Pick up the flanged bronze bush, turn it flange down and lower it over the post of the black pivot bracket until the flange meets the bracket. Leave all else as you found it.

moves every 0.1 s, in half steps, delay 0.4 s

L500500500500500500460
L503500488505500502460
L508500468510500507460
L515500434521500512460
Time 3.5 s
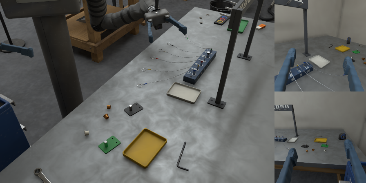C540 R403610421589507456457485411124e265610477 L528620478526507404404511475124e445651577

L521498400531498519460e645514456
L520498373538498522460e685510431
L519498361542494524460e708496406
L510498371541494521460e699480401
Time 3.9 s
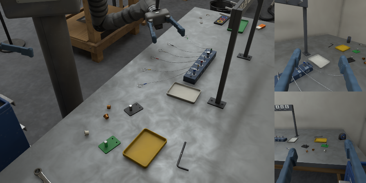C540 R403610421589507456457485411124e265610477 L530621472525514404403509476084e451652576

L502498389537492519479e682462414
L495500405534492518500e694420456
L489502414530494516500e714370489
L479506416531494514500e721330493
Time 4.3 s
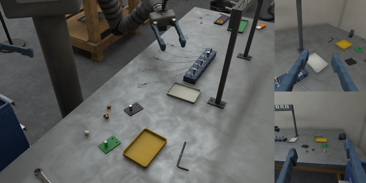C540 R403610421589507456457485411124e265610478 L532621451523537410403502476044e480652564

L472512417531496514500e696324464
L464514420530496516500e654344427
L459516426530496516500e618360404
L455514431530494516500e595366394
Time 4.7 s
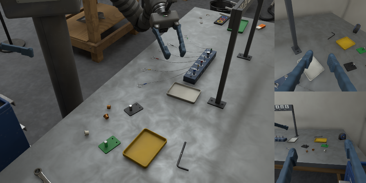C540 R403610421589507456457485411124e265610477 L531621438522552417404498473040e512637559

L452516436530494516500e573374388
L453518444531494514500e547402387
L453518450531494514500
L445518451531494514500
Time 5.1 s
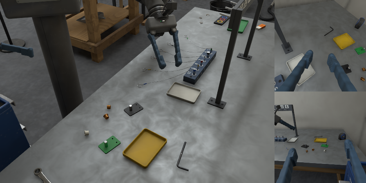C540 R403610421589507455457485411124e266610478 L523623424519567429405495469040e534613546

L428522445534492518500
L407528440538492517500e463494340
L389534439542490519500e453482333
L381536444545490518500e449462336
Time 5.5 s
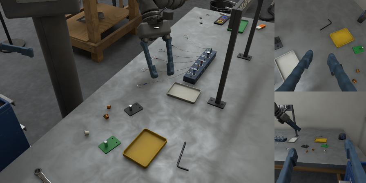C540 R403610421589507455457485411124e266610478 L516626416516580442407493464040e539602528

L379538452547488517500e444450347
L380542459547488517500e439442358
L384546465548488515500e434440371
L392548473546488514500e428444384
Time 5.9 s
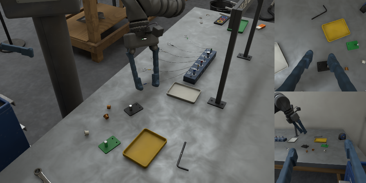C540 R403610421589507455457485411124e266610478 L501631408511591459409492458040e533601503

L408544480541488512500e434452404
L430536486533490510500e443464428
L456524491521494507500e463476455
Le479488477
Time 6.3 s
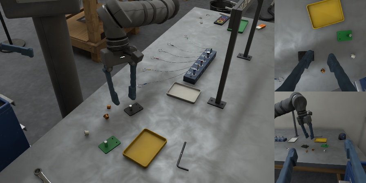C540 R403610421589507455457485411124e266610478 L481639401503599488413497450040e523592481

hold
hold
hold
hold
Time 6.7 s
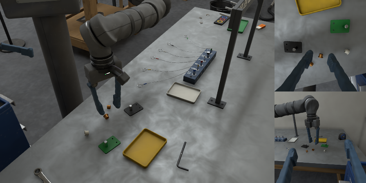C540 R403610421589507456457485411124e265610478 L474643400500600500415500447040e515587472

L497516501
L497532503500502500500
L497546503500504500500
L497550503
L497548503500504500500
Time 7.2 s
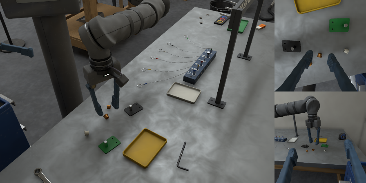C540 R403610421589507456457485411124e265610477 L474644400500600500415500447040e515587472

L497544501
L498536499
L500530500
L500520500
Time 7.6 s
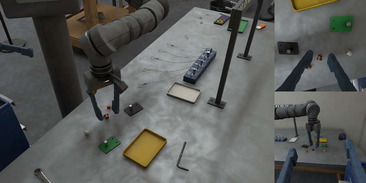C540 R403610421589507456457485411124e265610477 L473651400500600500414500449040e515591472

L500512500
hold
L500504500
hold
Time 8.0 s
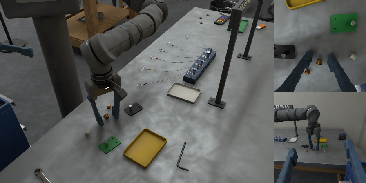C540 R403610421589507456457485411124e265610477 L473656400500600500414500449040e514594473

hold
L500502500500500500490
L500502500500500500490
L500502500500500500490
L500502500500500500490
L500500500500500500490
L500500500500500500486
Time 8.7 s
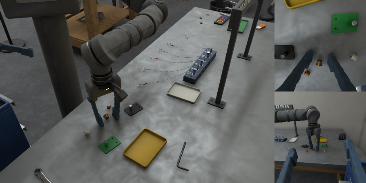C540 R403610421589507456457485411124e265610477 L473656400500600500414500449030e514594473

hold
hold
hold
hold
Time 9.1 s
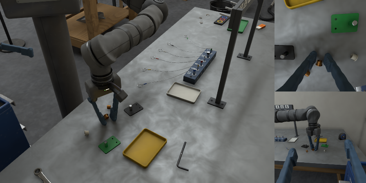C540 R403610421589507456457485411124e265610477 L473657400500600500414500449014e514594473

L500492500500506500500
L498486499498512499500
L499478497495526498500
L497476497491536496500
L497476492485542493500
L495480491481544494500
L496486489476544494500
